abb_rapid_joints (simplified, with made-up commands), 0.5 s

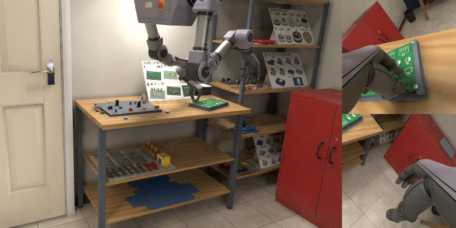R joints -15 3 140 0 -100 0, 313 -287 283, -21 -5 -98, 98 0 -21, 60, tips 15 9 125, 24 84 126, 5 84 125, -14 85 122, -36 84 110. L joints 20 4 58 42 -65 -77, 508 203 45, 1 -2 -100, -46 89 -3, 0, tips 15 -36 124, 21 -56 126, 5 -45 63, -12 -42 56, -28 -40 51. Torso joints 659. Base. Camera -1194 -1232 564, 69 67 -27, 71 -70 6
T_ROB_R: MoveAbsJ [-15.0,2.9,139.9,-0.3,-99.9,0.0], v10, fine, tool0;
T_ROB_R: g_MoveTo 60.0;
T_ROB_R: Set_thumb [15.3,9.2,124.6];
T_ROB_R: Set_index [23.9,84.2,125.7];
T_ROB_R: Set_middle [5.0,84.2,125.3];
T_ROB_R: Set_ring [-14.2,84.8,121.7];
T_ROB_R: Set_little [-35.9,84.4,109.5];
T_ROB_L: MoveAbsJ [19.7,3.8,58.3,42.1,-64.9,-77.3], v10, fine, tool0;
T_ROB_L: g_MoveTo 0.0;
T_ROB_L: Set_thumb [14.9,-36.2,124.0];
T_ROB_L: Set_index [21.2,-56.3,125.5];
T_ROB_L: Set_middle [5.0,-44.8,63.0];
T_ROB_L: Set_ring [-11.7,-42.5,56.1];
T_ROB_L: Set_little [-27.8,-40.4,50.9];
Set_torso [658.7];
Set_base [0.0,0.0,0.0];

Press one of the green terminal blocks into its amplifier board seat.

T_ROB_R: MoveAbsJ [-15.0,2.7,140.0,-0.4,-100.0,-0.1], v10, fine, tool0;
T_ROB_R: g_MoveTo 60.2;
T_ROB_R: Set_thumb [15.4,8.8,124.5];
T_ROB_R: Set_index [24.0,84.4,125.7];
T_ROB_R: Set_middle [5.0,83.7,125.3];
T_ROB_R: Set_ring [-14.6,85.5,121.7];
T_ROB_R: Set_little [-35.8,84.3,109.7];
T_ROB_L: MoveAbsJ [19.7,3.8,57.3,42.3,-64.2,-77.9], v10, fine, tool0;
T_ROB_L: Set_thumb [19.7,-55.5,116.8];
T_ROB_L: Set_index [19.2,-36.0,116.4];
T_ROB_L: Set_middle [5.0,-44.8,62.9];
T_ROB_L: Set_ring [-11.6,-42.5,56.0];
T_ROB_L: Set_little [-27.6,-40.5,50.9];
Set_base [-0.2,-0.2,0.0];
